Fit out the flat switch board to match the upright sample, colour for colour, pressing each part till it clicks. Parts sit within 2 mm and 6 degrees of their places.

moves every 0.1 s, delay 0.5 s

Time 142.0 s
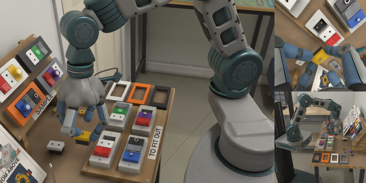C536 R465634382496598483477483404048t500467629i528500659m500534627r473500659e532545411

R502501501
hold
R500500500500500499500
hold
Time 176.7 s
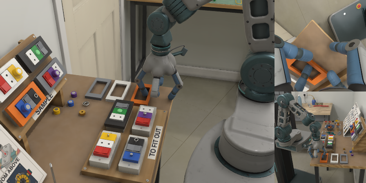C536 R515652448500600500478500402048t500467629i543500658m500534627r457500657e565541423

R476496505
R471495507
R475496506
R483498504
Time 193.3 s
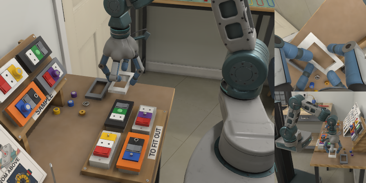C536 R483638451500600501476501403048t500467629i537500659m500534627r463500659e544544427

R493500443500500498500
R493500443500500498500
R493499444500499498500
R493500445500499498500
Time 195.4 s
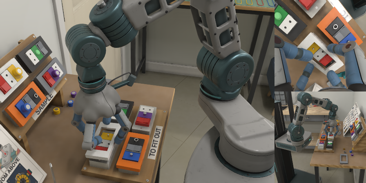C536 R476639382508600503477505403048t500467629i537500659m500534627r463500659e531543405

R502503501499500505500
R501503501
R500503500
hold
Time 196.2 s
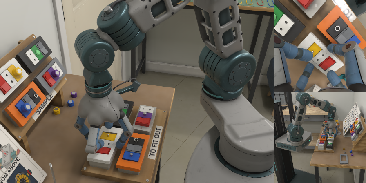C536 R476642382503600502477502403048t500467629i537500659m500534627r463500659e533543406

Rr490500502
Ri503500500r492500501
Rr494500500
R500500500i500500499r495500499
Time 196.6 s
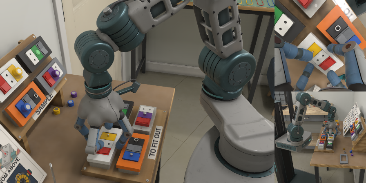C536 R476642382503600502477502403048t500467629i537500659m500534627r463500659e533543406

Rr495500499
Ri499500499r495500499
Ri499500500r495500499
Ri501500500r495500499
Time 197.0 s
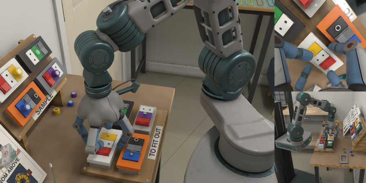C536 R476642382503600502477502403048t500467629i540500658m500534627r452500660e533543406

Ri501500500r495500499
Rr496500499
Rr497500499
R500496500499500501500
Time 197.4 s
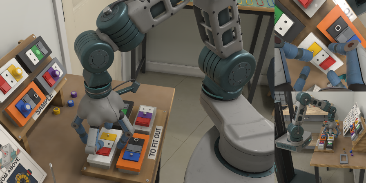C536 R476642382503600502477502403048t500467629i540500657m500534627r447500659e533543406

R500487500499500502500
R500485500499512503500
R500492500499533501500
R500498500500548500500
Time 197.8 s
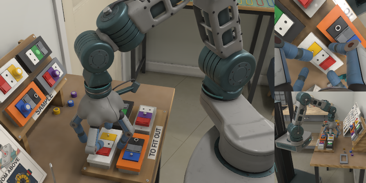C536 R476642382503600502477502403048t500467629i541500658m500534627r442500658e533543406

R500500501500553500500
R501500500500554500500
R500500500500554500500
R499500500500554500500
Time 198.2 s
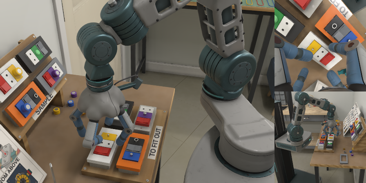C536 R476638382500600500465500406048t500467629i541500658m500534627r440500657e536542407

R500500500499553500500
R500501498499542500500
R499503495500521500500
R498505493
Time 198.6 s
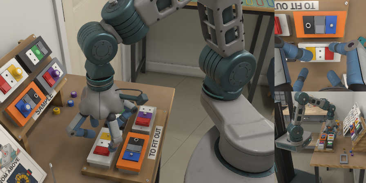C536 R476638382500600500410500457048t500467629i541500658m500534627r440500657e536542407

R499507496500500500500
R500509499
R500510500
R501508500
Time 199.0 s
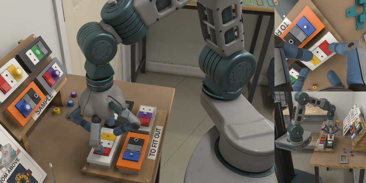C536 R476638381500600500402500521048t500467629i541500658m500534627r440500657e536542407

R501507501i502500501
Ri503500501
Ri505500502r501500501
Ri506500503r501500502
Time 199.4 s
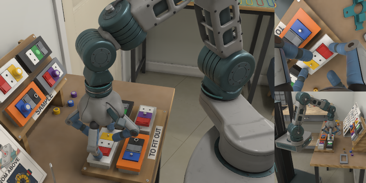C536 R476641380500600500403500523048t500467629i540500657m500534627r440500657e534542406

R501505501
R501501501r501500502
R501497501
R500491504i500500499r499500499
R499487508500499500500
R497490517500496500500
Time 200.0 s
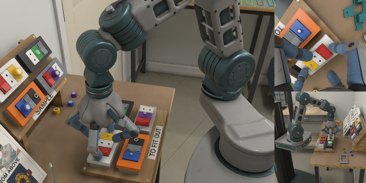C536 R476641380499600500403499522048t500467629i540500657m500534627r440500658e534543406

R496495525500492500500
R495499530500486500500
R495501531500482500500
R495502531500481500500
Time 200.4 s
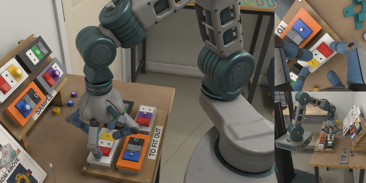C536 R476639381500600500403500522048t500467629i543500658m500534627r441500659e535542407

R494502531501481500500
R495502531501480500500e500504508
R495503530500480500500e500505509
R495503531500480500500
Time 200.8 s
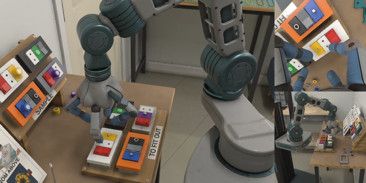C536 R474637391500600500400500507048t500467629i541500657m500534627r440500658e537542410

R495503531501480500500
R495503531501481500500
R495502531500481501500
R495502531500481501500
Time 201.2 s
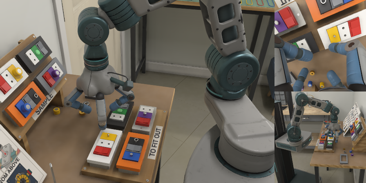C536 R472638404500600500402500478048t500467629i541500657m500534627r440500658e537542413

R495503531501480500500
R495502531501480500500
R495502531500480500500
R495502531500481500500
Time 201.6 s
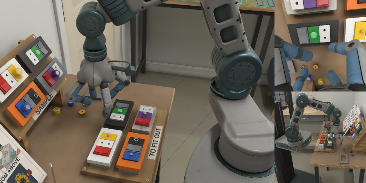C536 R469639417500600500412500452048t500467629i541500657m500534627r440500658e535544417

R495503530501481500500
R495503530501480501500
R495502531501480501500
R495502531500481500500
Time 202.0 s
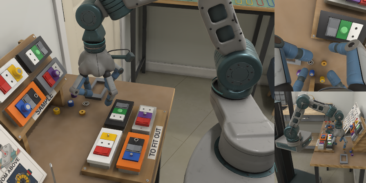C536 R467640431500600500430500429048t500467629i541500657m500534627r440500658e533546421

R495503529500482500500
R495505528501486500500
R496506526501491501500
R497508519
